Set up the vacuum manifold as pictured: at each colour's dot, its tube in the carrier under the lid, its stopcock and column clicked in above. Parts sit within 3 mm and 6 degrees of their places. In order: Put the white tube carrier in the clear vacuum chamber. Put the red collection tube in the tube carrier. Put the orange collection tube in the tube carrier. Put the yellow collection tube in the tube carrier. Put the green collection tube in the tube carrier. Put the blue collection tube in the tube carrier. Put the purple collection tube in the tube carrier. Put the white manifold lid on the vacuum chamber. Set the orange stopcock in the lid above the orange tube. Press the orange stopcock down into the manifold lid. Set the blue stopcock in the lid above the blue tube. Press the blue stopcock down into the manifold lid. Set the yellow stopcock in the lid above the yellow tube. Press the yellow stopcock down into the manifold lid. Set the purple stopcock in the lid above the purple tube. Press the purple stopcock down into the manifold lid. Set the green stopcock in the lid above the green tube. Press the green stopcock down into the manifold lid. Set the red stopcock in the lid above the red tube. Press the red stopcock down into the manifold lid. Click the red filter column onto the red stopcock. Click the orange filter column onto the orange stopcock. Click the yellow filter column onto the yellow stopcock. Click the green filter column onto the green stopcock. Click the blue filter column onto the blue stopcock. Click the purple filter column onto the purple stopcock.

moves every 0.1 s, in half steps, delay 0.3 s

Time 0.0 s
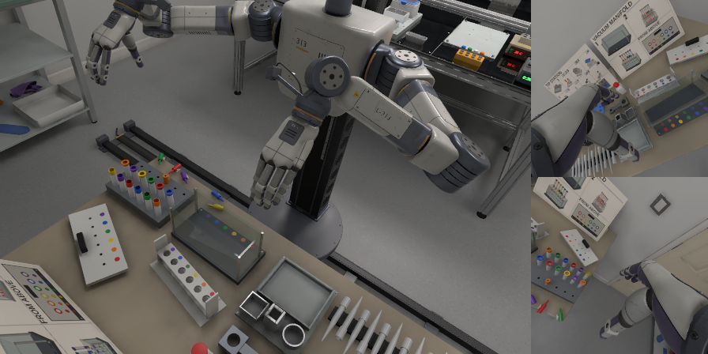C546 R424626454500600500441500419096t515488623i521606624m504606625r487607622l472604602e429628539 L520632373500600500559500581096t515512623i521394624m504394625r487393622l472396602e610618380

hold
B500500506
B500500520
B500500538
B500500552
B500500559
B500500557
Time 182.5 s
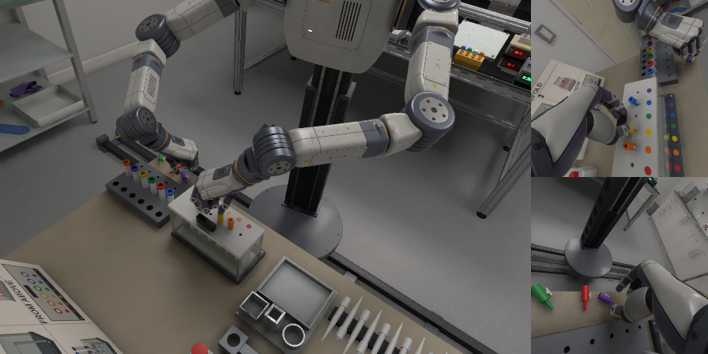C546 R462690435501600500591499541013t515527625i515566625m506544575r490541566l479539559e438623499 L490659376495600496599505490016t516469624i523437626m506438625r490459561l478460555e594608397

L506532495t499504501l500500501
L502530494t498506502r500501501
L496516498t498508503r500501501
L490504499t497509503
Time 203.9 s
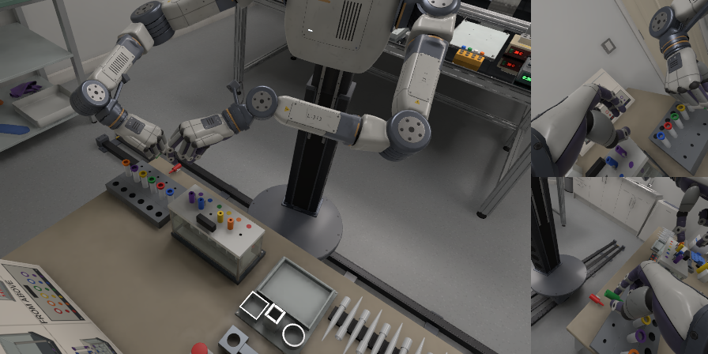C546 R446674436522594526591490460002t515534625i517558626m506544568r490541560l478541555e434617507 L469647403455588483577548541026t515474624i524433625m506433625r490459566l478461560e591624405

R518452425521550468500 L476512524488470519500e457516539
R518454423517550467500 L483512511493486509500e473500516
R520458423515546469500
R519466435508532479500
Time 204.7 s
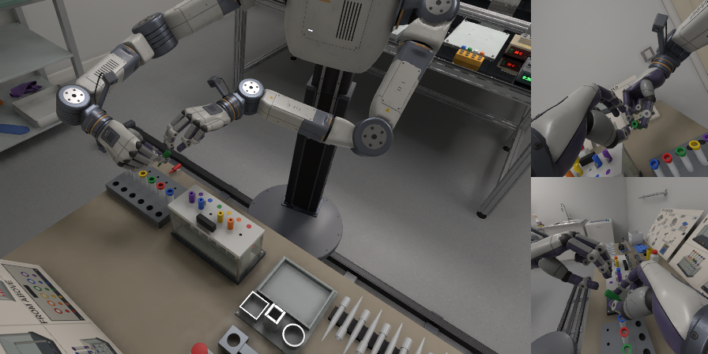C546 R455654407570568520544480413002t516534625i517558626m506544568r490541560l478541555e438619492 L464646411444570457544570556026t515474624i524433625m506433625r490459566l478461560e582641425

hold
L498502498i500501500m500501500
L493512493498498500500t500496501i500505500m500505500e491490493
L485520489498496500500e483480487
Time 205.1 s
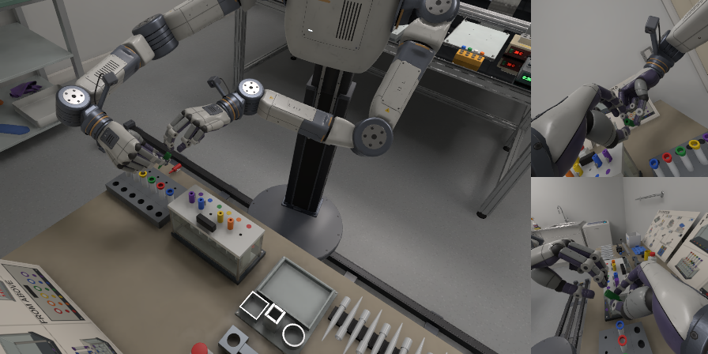C546 R455653405571568519543480412002t516534625i517558626m506544568r490541560l478541555e439619490 L464647411444570457544570556026t515474624i524433625m506433625r490459566l478461560e582641425

L483522487t500496500i500505500m500505500e483478487
L485518489t500494500i500505500m500505500e487482489
Lt500494500i500505500m500505500
L498502498i500505500m500505500
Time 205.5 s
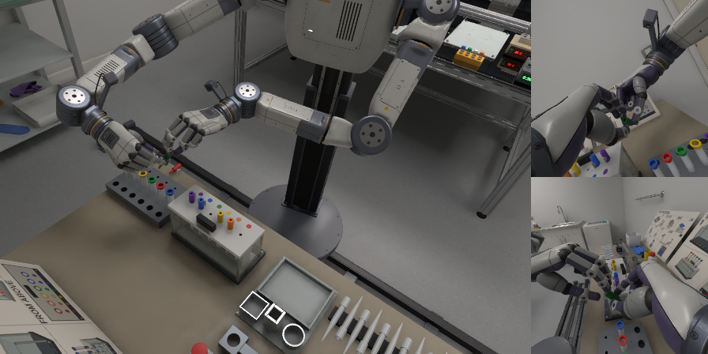C546 R455653405571568519543480412002t516534625i517558626m506544568r490541560l478541555e439619490 L462649409445570455543570556019t515471625i524437625m506437625r490459566l478461560e581639423

L500500500t500495500i500505500m500505500
Rt503508498i500492498 Lt500498500i500501500m500501500
Lt501494498i499502499m500502499l501500499
Lt501489496i499504498m500504497r500500497l501500497
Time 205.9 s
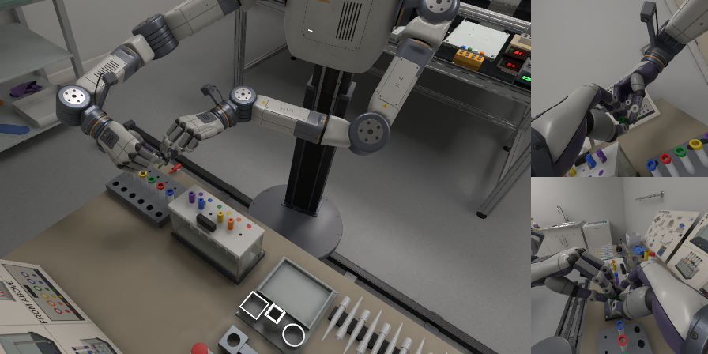C546 R455653405571568519543480412002t516534625i517558626m506544568r490541560l478541555e439619490 L460651408445570455543570557008t515466625i524442626m506443626r490459566l478461560e579637422

Lt501491496
Lt501491497i499505498m500505497r500500497l501500497
Rt502510497i502491496m500500498r500501498l500500499 Lr500500497l501500497
Rt502511497i502490496l500500498 Lm500505498
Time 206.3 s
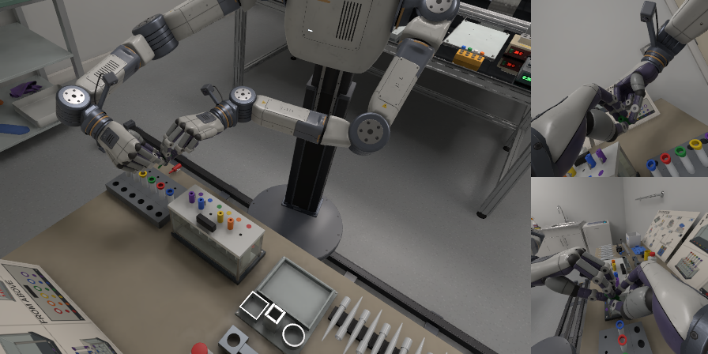C546 R455653405571568519543480412002t516534625i516557626m506544568r490541560l478541555e439619490 L460651408445570455543570557006t515464624i524443625m506443625r490460564l479461558e579637422

Rt502514496i502488496m500500497r500501498 Lr500500497l500500498
Rr499501498l500501498 Lr500500497l500500498
hold
Rt501506498i501494498r500500499
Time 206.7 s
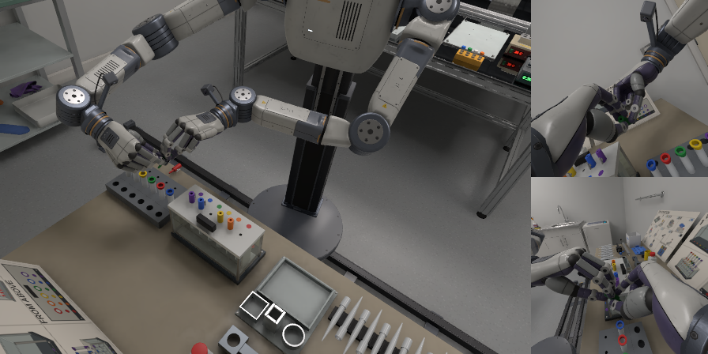C546 R455653405571568519543480412002t516534625i516557625m506544566r490542559l478541553e439619490 L460651408445570455543570556006t514464624i524444625m506443625r490460561l480461555e579637422

Rt500499500i500500499m500500501r501499501l500499501 Lt502491498r500499498l500499499
Rt500498500i500502500
Rt500496500i499504500r500500501
Rt500493500i499509500m500500502r500500502l500500502 Lt501490497r499499499l500499499
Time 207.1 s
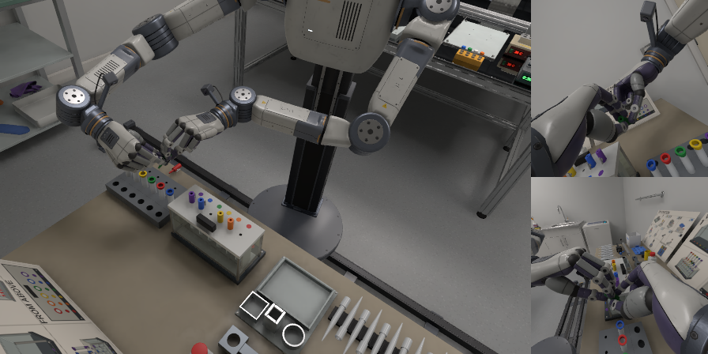C546 R455653405571568519543480412002t516534625i516557626m506544564r490543557l478542552e439619490 L460651408445570455543570556006t514464624i524444625m506443625r490460558l479461553e579637422

Rr499500503l501499504
Rt499497500i499505500m500500502r500500504 Li499505499m499505498r499499499l500499499
Ri500501500m500500502r500500503l500500503 Li499506498r500499499l500499499
Rt499501500m500500502r500500502l500500502 Lt500490497r500498499
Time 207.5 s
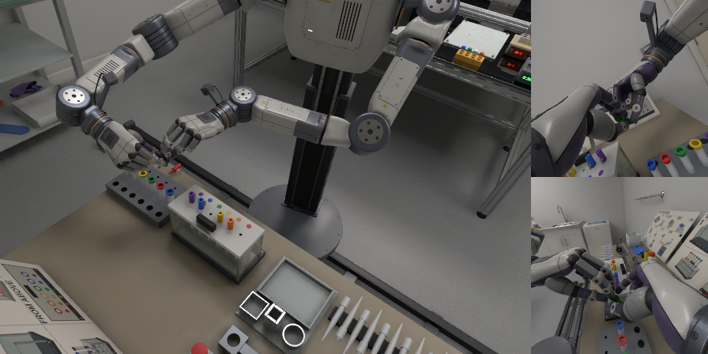C546 R455653405571568519543480412011t516528625i515564626m507544566r490542559l478541554e439619490 L460651408445570455543570557005t516464624i524443625m506444625r490459557l479459552e579637422

Rm500500502r500500502 Lm500505498
Rm500500502l501500501 Lt500489496
Rm500500502r500500502l501500501
Rm500500502r500499501
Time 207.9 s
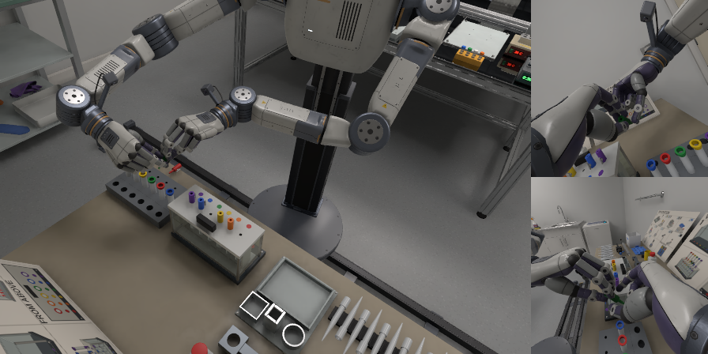C546 R455653405571568519543480412014t515527625i515567626m507544569r490542563l478540558e439619490 L460651408445570455543570557005t516464624i524444625m506444625r490457556l478458551e579637422

R498498500m500500502l500499501 L502496500
R484486499m500500502r500499501 L518482503502498498500i499506498e506480476
R470478502500498502500m499500502 L534468503504494494500e513466461
R468496527495492514500m499500502 L550466482516486481500e508444447
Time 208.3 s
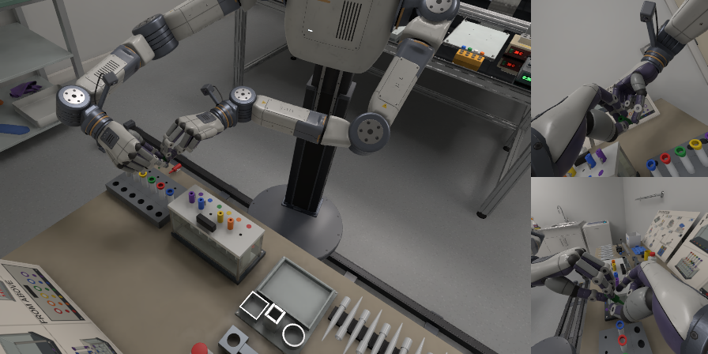C546 R455653405571568519543480412013t515527625i515567626m507544571r490541565l479540559e439619490 L460651408445570455543570557004t516463624i524444625m506444625r490457556l478458551e579637422

R477526558490484527500 L558476455529476470500e499422440
R491550580487478539500m500500501 L557486436537470463500e493408439
R503560583484476543500 L554498430539468463500e493428457
R511566581480476545500 L552506424543468465500e496458478
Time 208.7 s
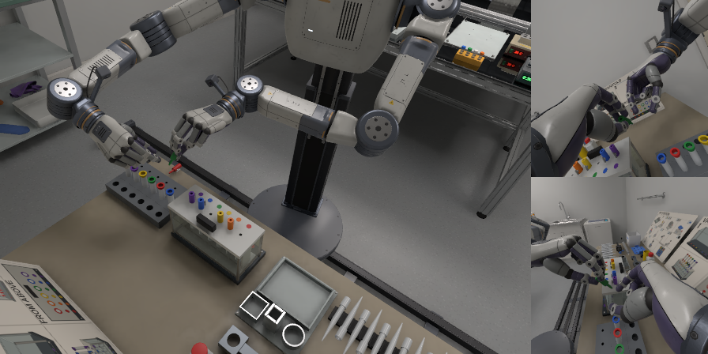C546 R450652408566572520547480414013t515527625i515567626m506544573r490541566l478539559e437616490 L468646406453577457544563564004t516463624i524444625m506444625r490457556l478458551e580631416

R514570579478474542500 L551516422545468468500e495472488
R516570576476474542500 L544530423545468470500e489458485
R516574574475474540500 L538542431542470473500t499489497e486442481
R516578572473476538500 L526546452532478483500e489452485
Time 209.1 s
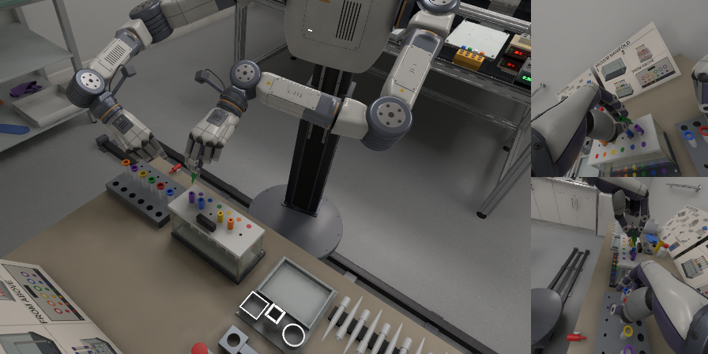C546 R450665424538590519565488425013t515527625i515567626m506543574r490541566l478539559e433615507 L480647392482595474540531586004t516463624i524444625m506444625r490457556l478458551e580618407

R515580567473478534500 L516542471519488492500e495474492
R512568549480484524500 L507526489e498488496
R508552531491490513500 L502510496502498498500e500496500
R503530512
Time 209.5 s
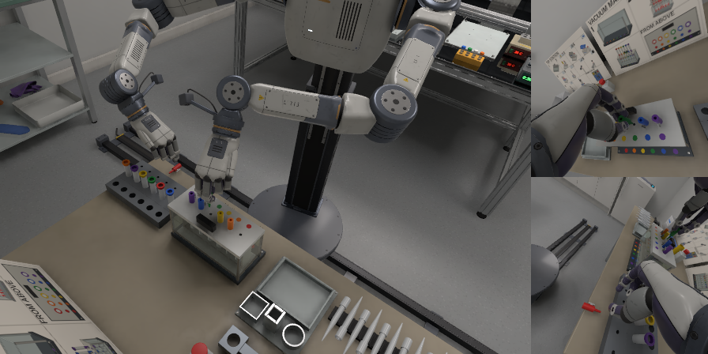C546 R452681439509599506579497439013t515527625i515567626m506543574r490541566l478539559e431612523 L487655381500600498526502597004t515463624i524444625m506444625r490457556l478458551e578609404

R500514504500500500500
hold
hold
L502500500
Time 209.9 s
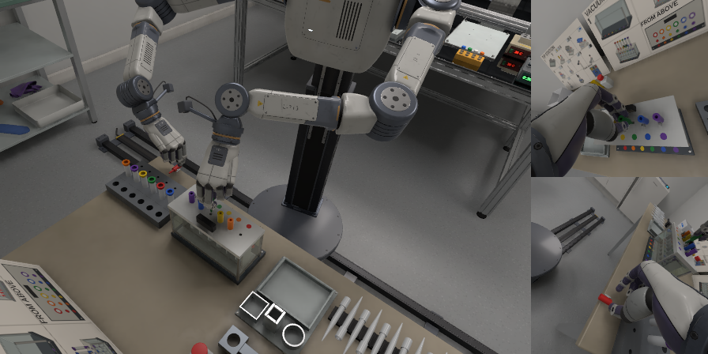C546 R453690444500600500583500444013t515527625i515567626m506543574r490541566l478539559e432611530 L488657380501600500524500597004t515463624i524444625m506444625r490457556l478458551e577607403

L500502500498500502500
L498506500
L498508502498502502500
L498510502
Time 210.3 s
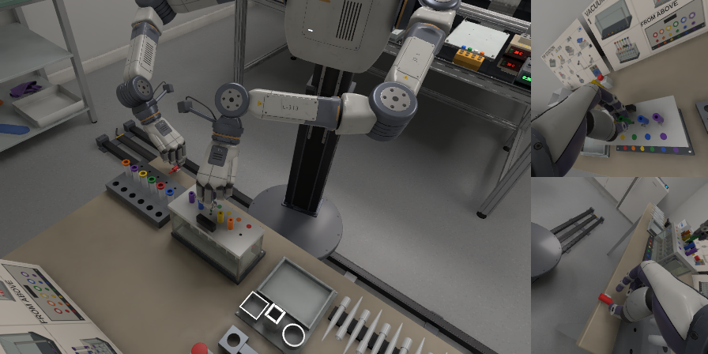C546 R453690444500600500583500444013t515527625i515567626m506543574r490541566l478539559e432611530 L488658380501600500524500597004t515463624i524444625m506444625r490457556l478458551e577607404

L500512500
L500512500
L500514500
L500500500
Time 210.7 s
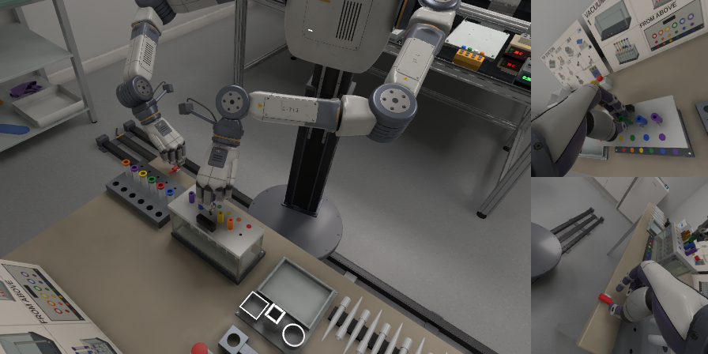C546 R453690444500600500583500444013t515527625i515567626m506543574r490541566l478539559e432611530 L487659380500600498525502597004t515463624i524444625m506444625r490457556l478458551e578608404

hold
hold
hold
hold
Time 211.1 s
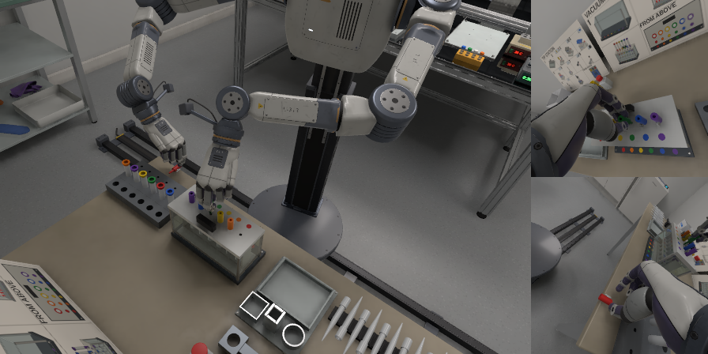C546 R453690444500600500583500444013t515527625i515567626m506543574r490541566l478539559e432611530 L487659381500600498525502597004t515463624i524444625m506444625r490457556l478458551e578609404

hold
L500494500498498500500
L500488500e498482494
L500488500
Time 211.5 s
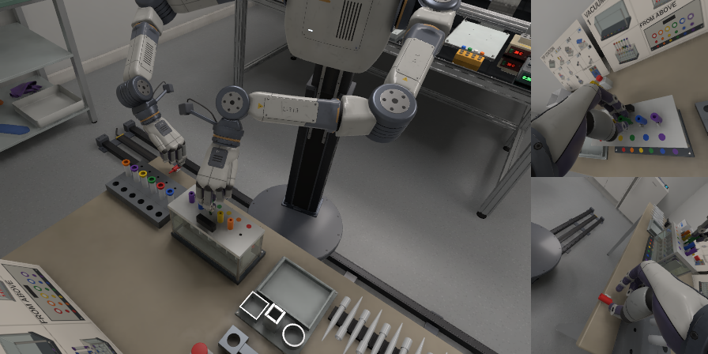C546 R453690444500600500583500444013t515527625i515567626m506543574r490541566l478539559e432611530 L487659381500600498525502597004t515463624i524444625m506444625r490457556l478458551e578609404

hold
hold
hold
hold
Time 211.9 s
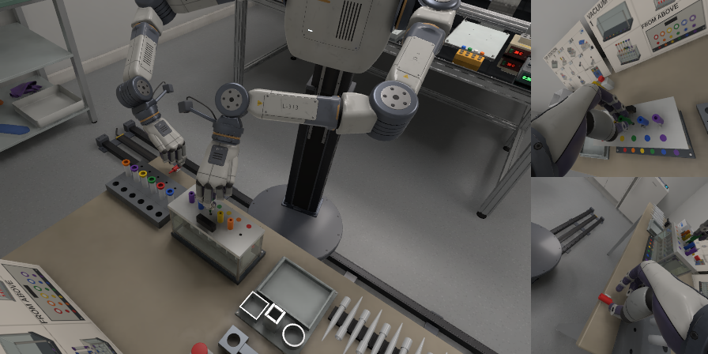C546 R453690444500600500583500444013t515527625i515567626m506543574r490541566l478539559e432611530 L487658380500600497524503597004t515463624i524444625m506444625r490457556l478458551e577607403

L498502500500500498500
L498506502498502496500
L498510502496502496500
L500512500
L502512500
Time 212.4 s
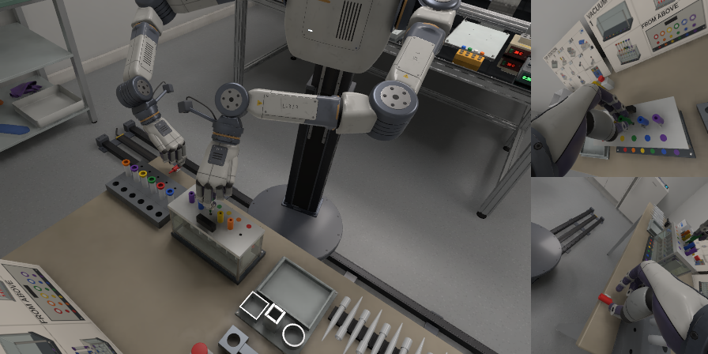C546 R453690444500600500583500444013t515527625i515567626m506543574r490541566l478539559e432611530 L487658380501600497524502597004t515463624i524444625m506444625r490457556l478458551e577606403

L502512500
L500512500
L500512498
L500510500
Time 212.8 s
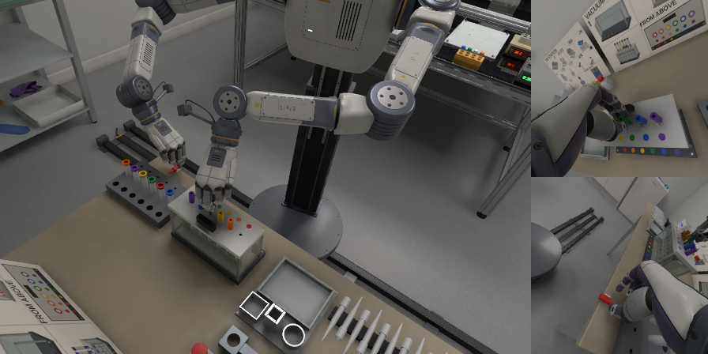C546 R453690444500600500583500444013t515527625i515567626m506543574r490541566l478539559e432611530 L487660381502600496525503597004t515463624i524444625m506444625r490457556l478458551e576607404

L500510500
L500508500
L500506500
hold
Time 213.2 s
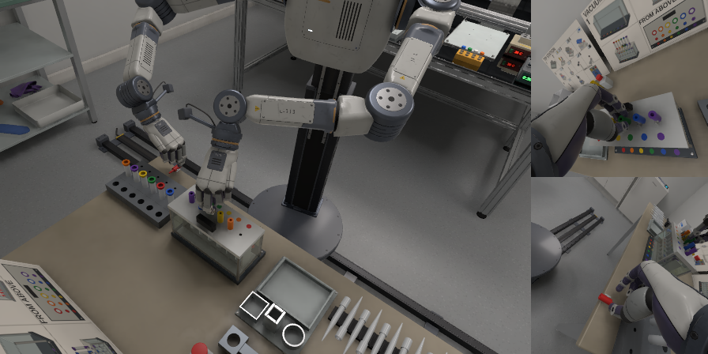C546 R453690444500600500583500444013t515527625i515567626m506543574r490541566l478539559e432611530 L487662380502600496525503597004t515463624i524444625m506444625r490457556l478458551e576608404

hold
hold
Lt500494498i499503499m500503499
Lt500501500i500501500m500501500
L500502500t500502500i500498500m500498500
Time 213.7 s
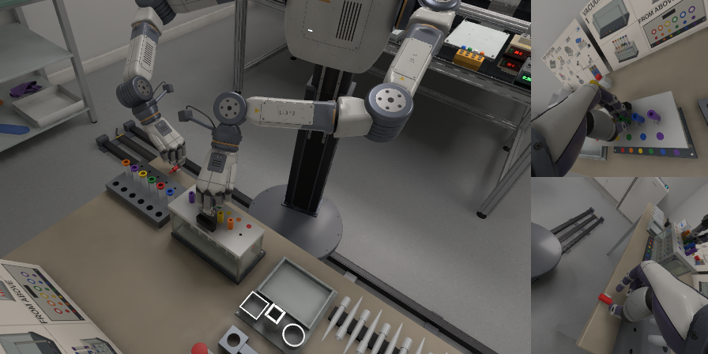C546 R453690444500600500583500444013t515527625i515567626m506543574r490541566l478539559e432611530 L487663380502600496525503597004t515463624i524444625m506444625r490457556l478458551e576609404

Lt500504500i500496500m500496500
Lt500504500i500494500m500494500r500501502l500501501
Li500495500m500495500r500504504l501502505
Lr500501505l500501504
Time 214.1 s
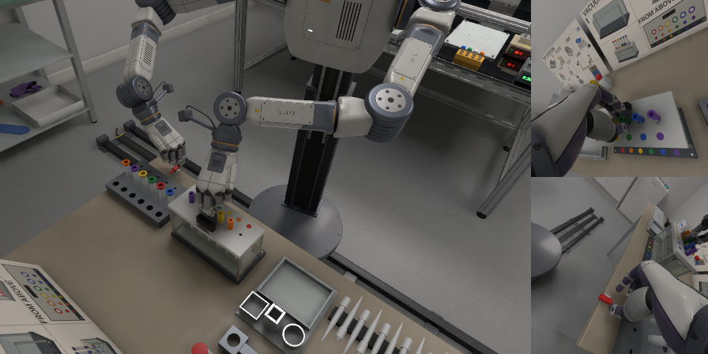C546 R453690444500600500583500444013t515527625i515567626m506543574r490541566l478539559e432611530 L487663380502600496525503597008t515465625i524443625m506443626r490457556l478458551e576609404

Li499499500r500501503l501502504
L498498500r500500506l501501504
L498494500m500501500r500501505l501501504
L498486500
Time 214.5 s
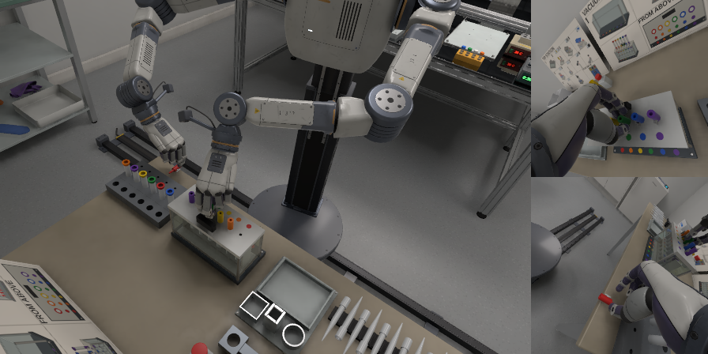C546 R453690444500600500583500444013t515527625i515567626m506543574r490541566l478539559e432611530 L487663380502600496525503597017t515469625i524437625m506437625r490459560l478460555e576609405

L498476500r500500502
L499476492l500500501
L496484478
L494496473
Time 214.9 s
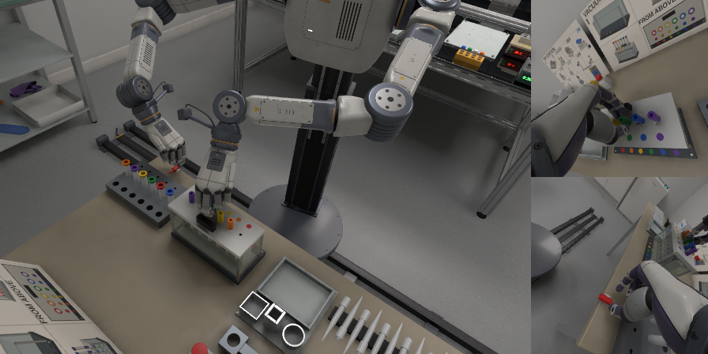C546 R453690444500600500583500444013t515527625i515567626m506543574r490541566l478539559e432611530 L487662380502600496525503597017t515469625i523437625m506438625r490460565l479461559e576609404

L493504481
L498512494
L504518504
L507524509
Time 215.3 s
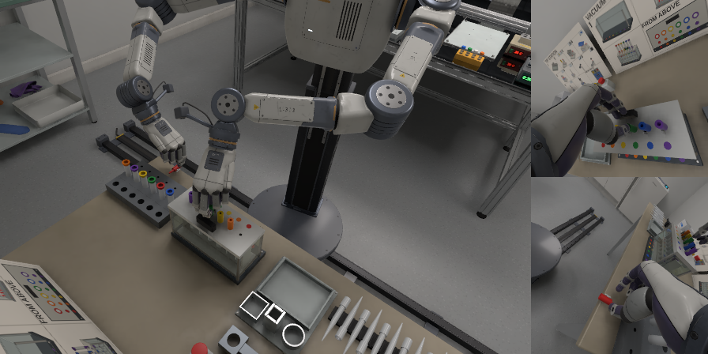C546 R453690444500600500583500444013t515527625i515567626m506543574r490541566l478539559e432611530 L486659377502600496525503597017t515469625i523437625m506438625r490460566l479461560e575607404

L507530509t500501500
L506532504e506506500
Lt499506502e502508502
L502520494t499509503
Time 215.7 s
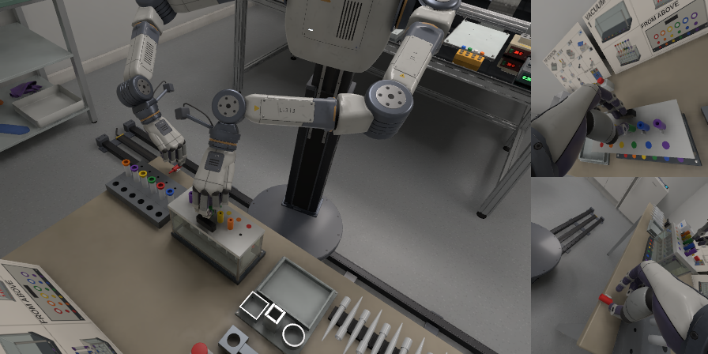C546 R453690444500600500583500444013t515527625i515567626m506543574r490541566l478539559e432611530 L486660378501600496525504597012t516465623i523437625m506438625r490460566l479461560e575608404

L499508488t499510503
L497500486t498511503
L497494488t498510502
L498492496
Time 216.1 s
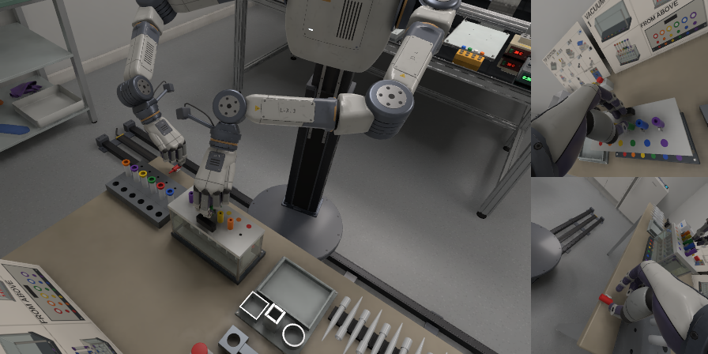C546 R453690444500600500583500444013t515527625i515567626m506543574r490541566l478539559e432611530 L486660378501600496525504597011t516464623i523437625m506438625r490460566l479461560e576608404

hold
Lt500497500
Lt501495499
hold
